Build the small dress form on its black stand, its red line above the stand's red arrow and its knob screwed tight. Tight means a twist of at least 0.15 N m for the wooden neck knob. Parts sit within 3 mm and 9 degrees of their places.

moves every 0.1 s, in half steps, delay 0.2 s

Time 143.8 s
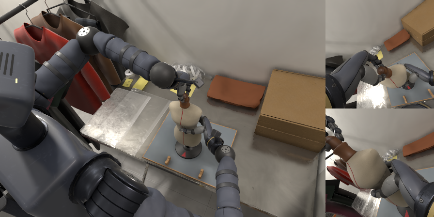C550 R500697393411517542542499591070t515504624i521589625m505588625r487586621l472606601e520676274 L500656394501600500459500409020t516471624i524437625m505436625r490460561l479460555e423602417

L497500501500608500500
L496500501498612499500t502472489r500499497l500499498
L498500499498606499500e435520538
L500500500498596499500
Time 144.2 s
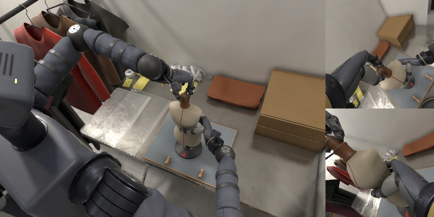C550 R500697393411517542542499591070t515504624i521589625m505588625r487586621l472606601e520676274 L499656394499600500409499458019t516471624i524437625m505437625r490459558l479460553e409605427

L501500498498588499500r500499499l500499499e472524516
L501500498498586499500
L500500500498584499500
L499500502500586500500m501513494r500499499e523538493
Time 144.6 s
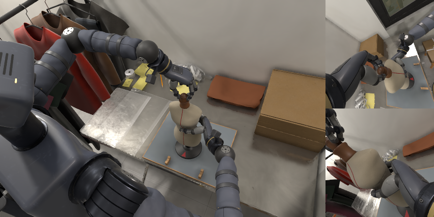C550 R500697393411517542542499591070t515504624i521589625m505588625r487586621l472606601e520676274 L500656393499600500403499523019t516471624i525437625m505436625r490458557l478459551e403610431

L500500500500590500500
L501500498500594500500e554532476
L501500498500602500500
Rt502519499m499494499r500496501 L501500498501600498500
